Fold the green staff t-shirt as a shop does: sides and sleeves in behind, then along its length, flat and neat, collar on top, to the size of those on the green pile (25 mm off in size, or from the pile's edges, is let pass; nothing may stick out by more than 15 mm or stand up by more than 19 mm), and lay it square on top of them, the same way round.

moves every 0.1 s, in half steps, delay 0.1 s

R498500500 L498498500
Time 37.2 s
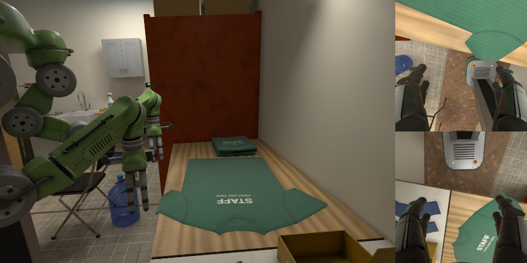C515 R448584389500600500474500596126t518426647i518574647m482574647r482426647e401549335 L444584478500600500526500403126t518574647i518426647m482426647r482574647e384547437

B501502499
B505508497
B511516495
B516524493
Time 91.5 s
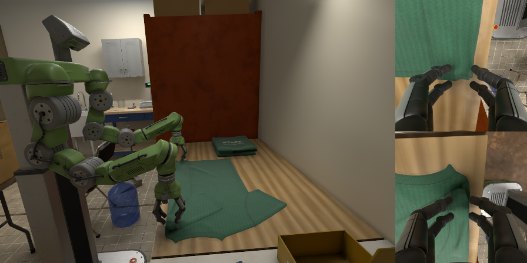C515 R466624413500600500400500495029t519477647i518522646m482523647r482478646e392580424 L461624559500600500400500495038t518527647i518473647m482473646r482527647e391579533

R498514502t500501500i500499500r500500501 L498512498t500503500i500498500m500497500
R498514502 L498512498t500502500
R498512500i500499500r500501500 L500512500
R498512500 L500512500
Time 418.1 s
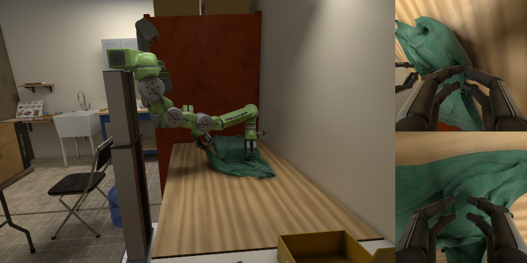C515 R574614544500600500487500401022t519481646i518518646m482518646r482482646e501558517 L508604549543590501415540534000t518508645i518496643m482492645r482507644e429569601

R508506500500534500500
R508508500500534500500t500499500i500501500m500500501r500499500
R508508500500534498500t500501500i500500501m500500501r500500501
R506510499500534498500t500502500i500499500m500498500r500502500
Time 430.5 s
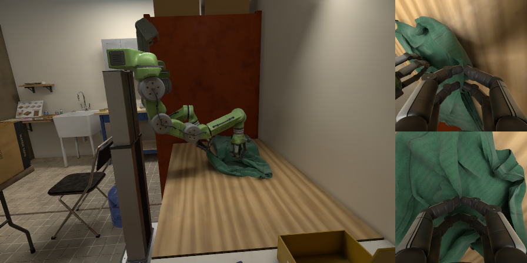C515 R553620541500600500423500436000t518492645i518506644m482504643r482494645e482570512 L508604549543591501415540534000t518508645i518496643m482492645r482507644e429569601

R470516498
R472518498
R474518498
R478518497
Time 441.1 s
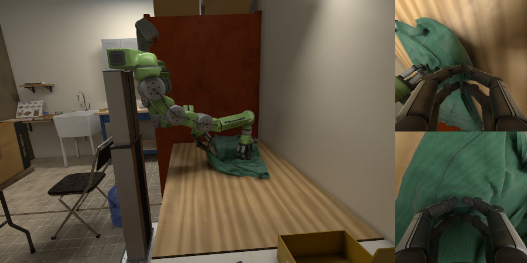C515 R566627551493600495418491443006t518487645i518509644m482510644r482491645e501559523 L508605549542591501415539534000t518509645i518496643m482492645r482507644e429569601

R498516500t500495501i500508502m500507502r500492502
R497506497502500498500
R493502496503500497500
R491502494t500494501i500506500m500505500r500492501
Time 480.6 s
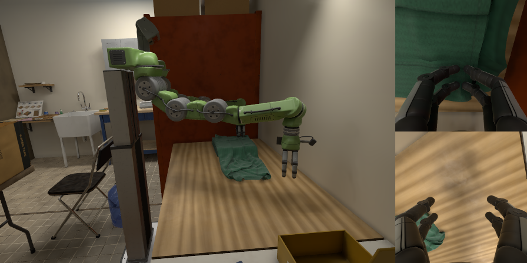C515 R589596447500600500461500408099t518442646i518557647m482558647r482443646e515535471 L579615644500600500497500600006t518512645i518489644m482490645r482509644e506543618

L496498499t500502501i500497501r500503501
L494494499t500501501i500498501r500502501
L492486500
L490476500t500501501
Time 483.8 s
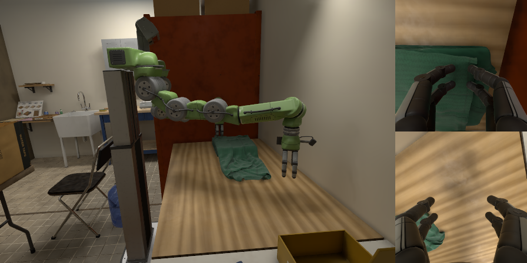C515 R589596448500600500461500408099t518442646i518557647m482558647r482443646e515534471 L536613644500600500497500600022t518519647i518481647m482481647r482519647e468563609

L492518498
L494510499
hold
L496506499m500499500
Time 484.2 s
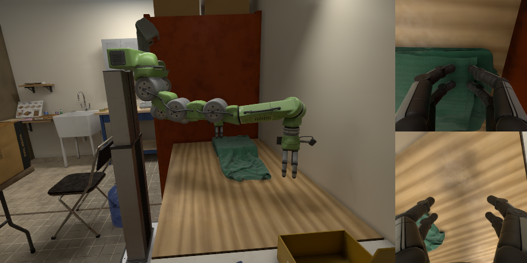C515 R589596447500600500461500408099t518442646i518557647m482558647r482443646e515534471 L535615644500600500497500600022t518519646i518481647m482482646r482519647e467564609

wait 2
L496502499
L496496499t500502500i500498500m500497500r500502500
L496488499t500502501i500497500r500503500
L498476500t500504501i500496500m500496500r500504500
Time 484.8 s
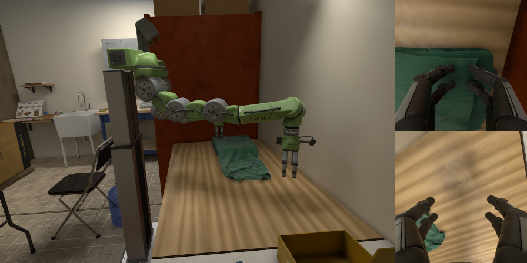C515 R589596448500600500461500408099t518442646i518557647m482558647r482443646e515534471 L535614643500600500497500600024t518520646i518480647m482480646r482520647e467564609

L498464500
L500458498t500502500m500498500
L501458496t500503499i500496500m500496500r500504500
L503460497t500502499i500498500m500498500r500502500
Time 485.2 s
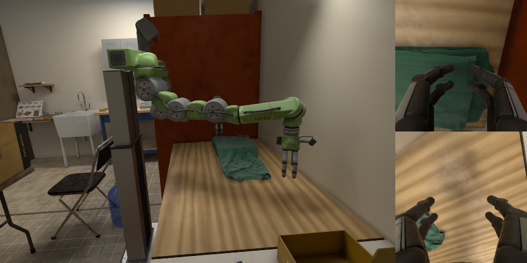C515 R589596448500600500461500408099t518442646i518557647m482558647r482443646e515534471 L535606643500600500497500600030t518523647i518477647m482477646r482523647e468560609

L506462493t500507500i500493500m500493500r500507500
L510462490t500502500i500498500m500498500r500502500
L514464485t500507500i500493500m500493500r500507500
L516466481t500502500i500498500m500498500r500502500
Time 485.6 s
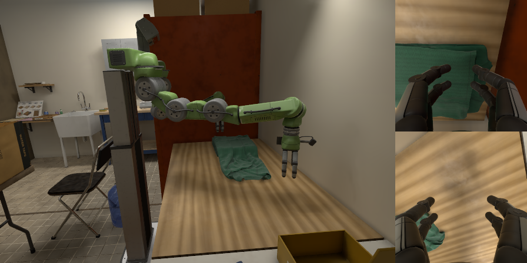C515 R589596448500600500461500408099t518442646i518557647m482558647r482443646e515534471 L538598641500600500497500600040t518528647i518472647m482472647r482528647e470555609

L520466476t500507500i500492500m500493500r500507500
L522466474t500502500i500498500m500498500r500502500
L522472472t500507500i500493500m500493500r500507500
L525472471t500502500i500498500m500497500r500503500
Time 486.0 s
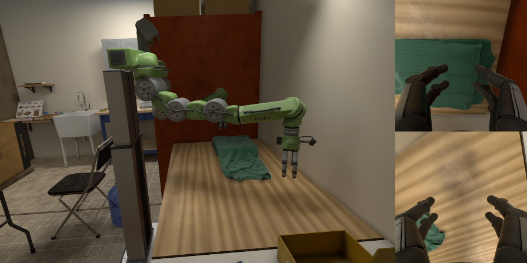C515 R589596448500600500461500408099t518442646i518557647m482558647r482443646e515534471 L543592635500600500497500600051t518534647i518467647m482467647r482533647e473550608

L522478472t500507500i500493500m500492500r500508500
L519482478t500502500i500497500m500498500r500503500
L514488485t500507500i500492500m500493500r500507500
L506492491t500510500i500490500m500490500r500510500
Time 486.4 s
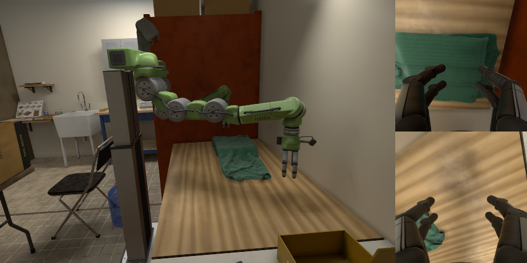C515 R589596447500600500461500408099t518442646i518557647m482558647r482443646e515534471 L547588630500600500497500600061t518539647i518462647m482462647r482539647e476546607

L501496496t500509500
Li500494500
hold
hold
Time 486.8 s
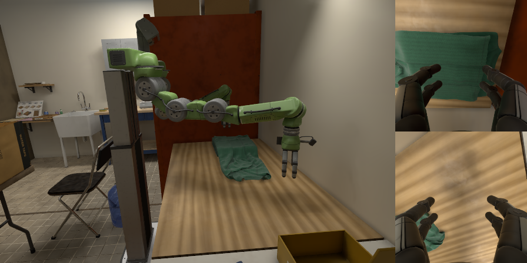C515 R589596448500600500461500408099t518442646i518557647m482558647r482443646e515534471 L548588630500600500497500600079t518548647i518453647m482453647r482548647e477546607

R495498503 L499500496
R493498503t500501500m500499500 L498500489498502500500t500501500i500499500m500499500
R491498504 L498500481498504502500
R489496506500498500500t500502500i500499500m500498500r500501500 L498500471498506502500r500501500
R486496509t500501500 L499500459498510502500i500499500m500499500
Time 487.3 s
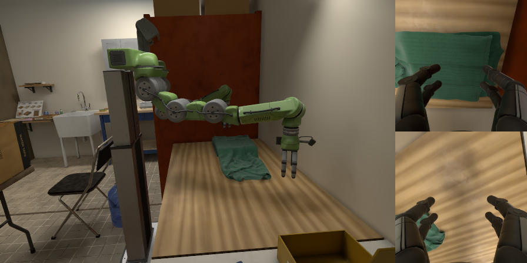C515 R588596448500600500461500408098t518443646i518557647m482557647r482443646e514536472 L548588626499600499499501600080t518548647i518452647m482452647r482548647e476546605

R481498510500498500500t500502500i500497500m500497500r500503500 L498502451496512501500t500501500i500498500m500498500r500502500
R479500512500498500500t500503501i500494501m500495501r500506501 L501502439496514501500
R477498513500498500500t500501500i500498500m500498500r500503500 L501502429496518501500t500502500i500498500m500498500r500502500e503502478
R476498515500496500500t500502500i500495500m500495500r500505500 L501502420493520503500e505504477
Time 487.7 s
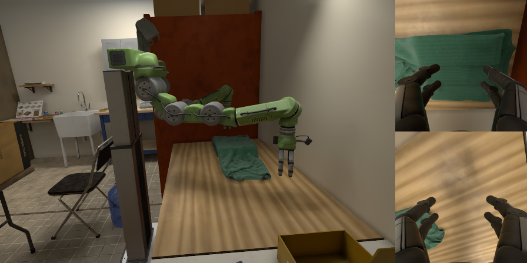C515 R585596450500600500462500407092t518446647i518554647m482554647r482446647e510539474 L548588615498600497508503600082t518549647i518451647m482451647r482549647e476546601

R474498517t500508500i500488500m500488500r500512500 L502502415493520503500t500502500i500498500m500498500r500502500
R474500517t500503500i500498500m500498500r500501500 L502504415493520503500
R474500517500498502500t500504500i500493500m500493500r500508500 L502504415493520503500t500502500i500498500m500498500r500502500
R474498517502496502500t500499500i500503500m500503500r500497500 L502502415493520503500t500501500
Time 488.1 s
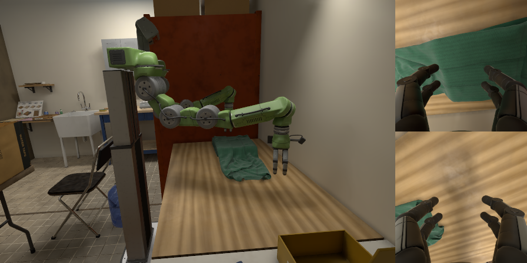C515 R580596453501600500464500407081t518450647i518547647m482547647r482453647e505543476 L549589597496600494523507597086t518551647i518449647m482449647r482551647e476545596

R474498517i500501500m500501500r500499500 L500502414493522503500t500502500i500498500m500498500r500502500
R474498517500496500500t500501500i500502500m500502500r500498500 L502502415492522500500t500501500
R474498517t500503500i500499500m500499500r500501500 L502502415492520500500t500502500i500498500m500498500r500502500
R472498516500496500500t500504500i500496500m500496500r500505500 L502502415493520503500
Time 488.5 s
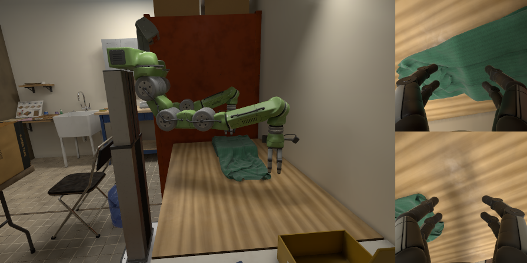C515 R575596457501600500467500406081t518450647i518548647m482548647r482452647e501546478 L549590579493599490537512592089t518553647i518447647m482447647r482552647e478545590

R474498517t500508500i500489500m500489500r500512500 L502502415493520503500t500502500i500498500m500498500r500502500
R476498517500498502500t500501500i500499500m500500499r500501500 L502502416493520503500
R474498517500496502500t500506499i500491499m500491499r500508499 L502502415494520501500i500498500m500498500r500502500
R474500517t500501500i500502500m500502500r500497500e490502506 L502502415494520501500t500501500e524504466
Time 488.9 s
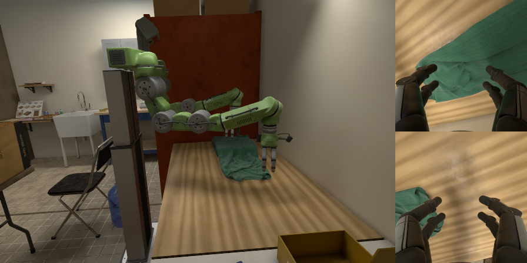C515 R570596460500600500469500405070t518456647i518542647m482542647r482459647e496548481 L550591561488599488550516585093t518555647i518446647m482446647r482554647e483543583

R474500517t500502500i500499500m500499500r500500499e484512509 L500502414492520500500t500502500i500498500m500498500r500502500e516504481
R473498519500498500500t500501500r500498500e493508505 L500502414491520502500e526498463
R474498517500496500500t500502500i500499500m500499500r500501500 L502502416493520503500r500502500
R476498515500496500500t500504500i500494500m500494500r500506500 L503502421494520501500m500499500
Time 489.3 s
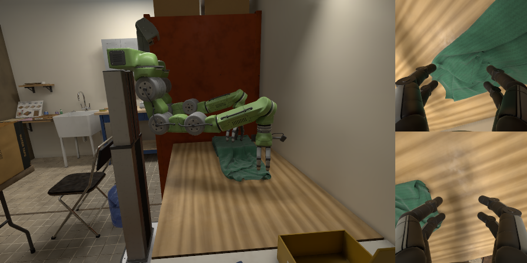C515 R565596464501600500471500404067t518458646i518541647m482541647r482459646e491551483 L550592542485598485561521576096t518556647i518444647m482444647r482556647e488542575

R476500515t500502500i500498500m500498500r500502500 L501502427494518501500t500501500i500498500m500499500
R479498514500498502500t500503500i500496500m500496500r500505500 L502500435494516501500
R481498512t500501500i500500499m500500499r500500501 L502500445496514499500t500501500m500499500r500501500
R485498511500498500500m500500499 L499500457496510499500
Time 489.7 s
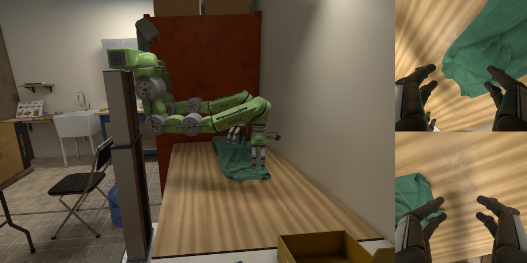C515 R561596466500600500473500404060t518461646i518538647m482538647r482463646e487552484 L550592527481597484570525567098t518557647i518443647m482443647r482557647e492540568

R490498510500498500500i500501500m500501500r500499500 L499500467496508499500
R492498507 L498500479
R493498505 L498498489498502500500
L499498496
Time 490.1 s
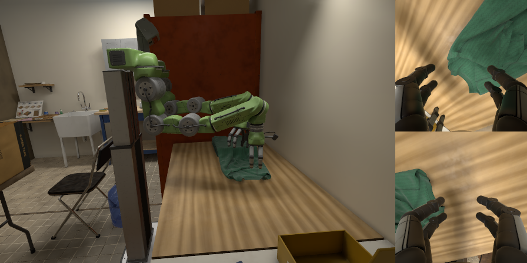C515 R560596468500600500474500404060t518462646i518538647m482539646r482462647e486552485 L551593520480597484574526562099t518557647i518442647m482443647r482557647e494539565

hold
hold
hold
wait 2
L497498505
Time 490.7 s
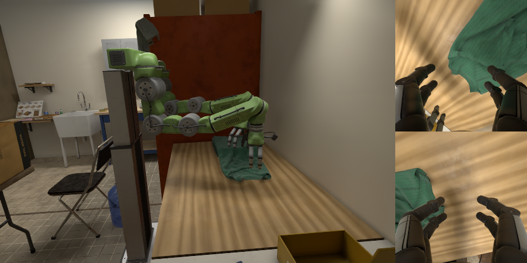C515 R559596468500600500474500404060t518462646i518538647m482539646r482462647e486552485 L551593520480597483574526562099t518557647i518442647m482443647r482557647e494539565

hold
hold
hold
B499498503
B498492512
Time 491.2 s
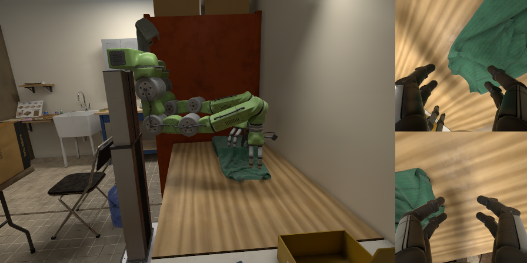C515 R559596468500600500474500404060t518462646i518538647m482539646r482462647e486552485 L551593520480597483574526562099t518557647i518442647m482443647r482557647e494539565

B495484525
B493475538
B491468550
R497498495 B490461560
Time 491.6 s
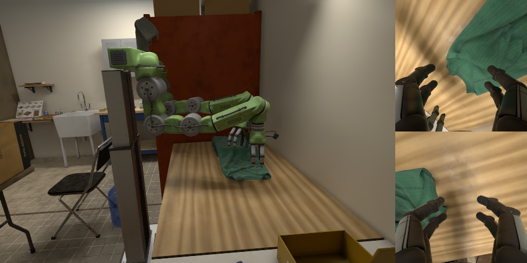C515 R563596473500600499482499402060t518462646i518538647m482539646r482462647e489552482 L551592524481596481568526568099t518557647i518442647m482443647r482557647e489539563

B488455568
B488451574
B488449578
B488449578
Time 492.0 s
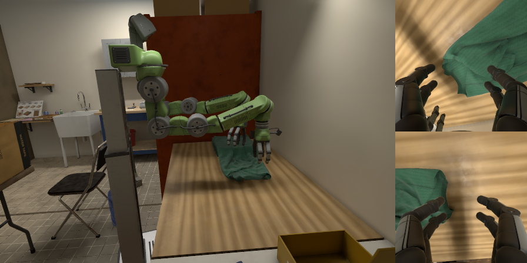C515 R572596483500600500502500400060t518462646i518538647m482539646r482462647e498552478 L549592531486597478553526581099t518557647i518442647m482443647r482557647e481539557

B487450577
B488452573
B489456567
B490462559
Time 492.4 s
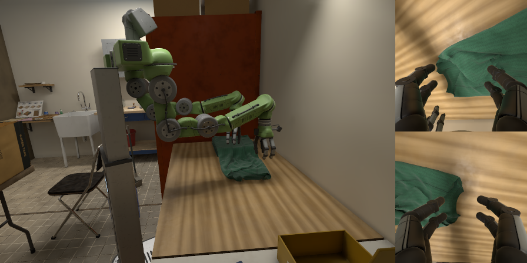C515 R578596497500600500524500403060t518462646i518538647m482539646r482462647e507552476 L545592538491597476534526590099t518557647i518442647m482443647r482557647e473539549

B492469548
B494477536
B496485523
hold
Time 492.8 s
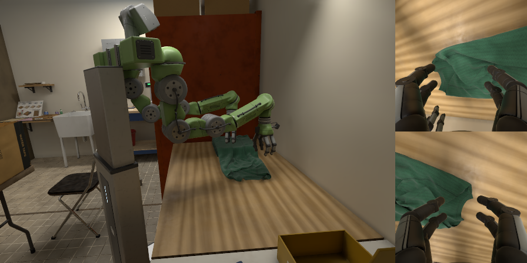C515 R581596505500600500536500407060t518462646i518538647m482539646r482462647e512552476 L543593542494597475522526594099t518557647i518442647m482443647r482557647e470540545

hold
hold
R496500501m500499500 B500499501
R498506498r500501500 Lt500498500i500501500m500501500r500499500
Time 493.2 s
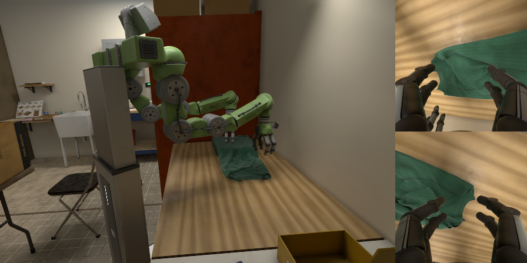C515 R580596507500600500537500407060t518462646i518538647m482539646r482462647e512552476 L542593543494597474522526594099t518557647i518442647m482443647r482557647e470539545

R499512496t500504499i500494499m500494499r500506499 L497500493500498500500t500497500i500502500m500503500r500497500
R498518500t500502500i500498500m500498500r500502500 L495502493500496500500t500492501i500510501m500510501r500490501
R495524503t500503500i500495500m500496500r500504500 L493504496500496500500t500497500i500503500m500503500r500497500
R493530505t500507500i500491499m500491499r500509499 L490504498500496500500t500498499i500503499m500504499r500497499
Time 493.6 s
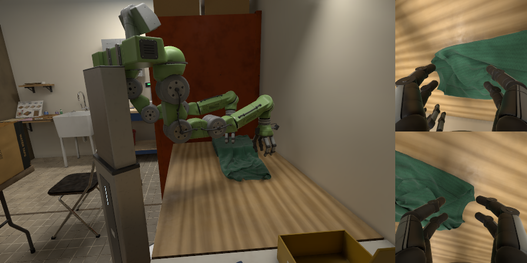C515 R581600506500600500537500407055t518464646i518535646m482535646r482465646e512555476 L542593542494597475520526594089t518553647i518447648m482448647r482552648e469540544

R493532503t500501500i500498500m500498500r500502500 L491504496500494500500t500500499i500502499m500501499r500499499
R493536503t500505499i500493499m500493499r500507499 L493504494500494500500t500499499m500504499r500497499
R496538501t500499501i500503501m500503501r500496501 L493504494500494500500t500497500i500504500r500496500
R496538501i500501501m500501501r500499501 L493504494500494498500t500496500i500505500m500505500r500495500
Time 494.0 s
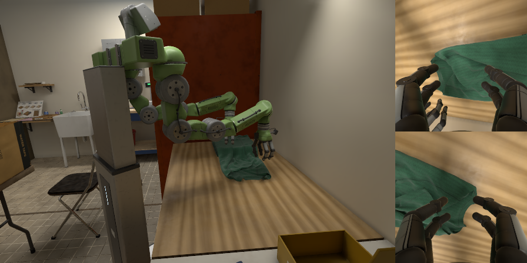C515 R580607507500600500537500407045t518468646i518530646m482530646r482471646e511559476 L541594541495597474516526595086t518551646i518450647m482451646r482550646e468542544

R496536501t500499501r500497501 L493504494500494498500t500496500i500505500m500505500r500495500
R496536501i500499500r500501500 L491504494500494500500t500494500i500505500m500506500r500495500
R496536501500498500500t500505499i500493499m500494499r500506499 L491502494500494500500t500497500i500505500m500505500r500495500
R496536501t500503500i500498500m500498500r500502500 L491506494500496500500t500495500i500505500m500505500r500495500
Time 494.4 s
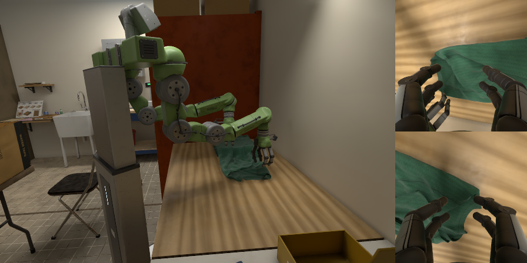C515 R580615507500600500537500407047t518468647i518531647m482532647r482469647e510563475 L540595540497597474512526596075t518546646i518455647m482456646r482545647e466543543

R498538502t500504499i500495499m500495499r500505499 L493506494500496500500i500505500m500505500r500495500
R498538500t500499500i500502500m500501500r500498500 L493504494500494500500t500495500i500505500m500505500r500495500
R498536500t500499500 L493504494500494500500t500495500i500505500m500505500r500495500
R496532499 L493502496498494500500t500495500i500505500m500505500r500495500
